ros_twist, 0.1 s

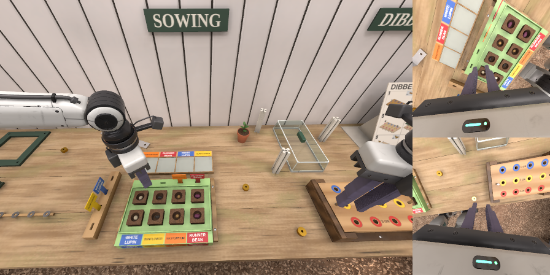R 299 -330 195, 0 0 -100, -28 -96 0, 27. L 402 187 116, 1 -1 -100, -80 -60 0, 22. Base. Head 0 46. Camera 150 0 561, 69 0 -72, 0 -100 0

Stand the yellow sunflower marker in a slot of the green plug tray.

right_twist: {linear: {x: 0.000, y: 0.000, z: 0.000}, angular: {x: 0.00, y: 0.00, z: 0.00}}
right_gripper: {position: 0.027}
left_twist: {linear: {x: -0.080, y: 0.223, z: -0.008}, angular: {x: 0.03, y: 0.00, z: 1.36}}
left_gripper: {position: 0.022}
cmd_vel: {linear: {x: 0.000, y: 0.000}, angular: {z: 0.00}}
head: {pan: 0.00, tilt: 0.00}
